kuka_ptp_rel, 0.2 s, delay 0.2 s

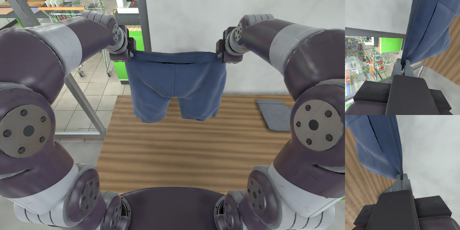R joints -1 4 -5 103 -2 29 -88, 545 -183 744, 75 0 -67, 67 0 75, 6. L joints -6 7 -11 106 -9 30 -78, 543 157 752, 76 0 -66, -66 0 -76, 11. Torso joints 779. Base. Head 0 52. Camera 17 0 1048, 62 0 -79, 0 -100 0

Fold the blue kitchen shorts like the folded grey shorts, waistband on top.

R: PTP_REL {A1 -0.01, A2 -0.05, A3 0.00, A4 0.04, A5 -0.01, A6 0.00, A7 0.01}
R: GRIP(4.7)
L: PTP_REL {A1 0.00, A2 -0.05, A3 0.00, A4 0.05, A5 0.00, A6 0.00, A7 0.00}
L: GRIP(6.0)
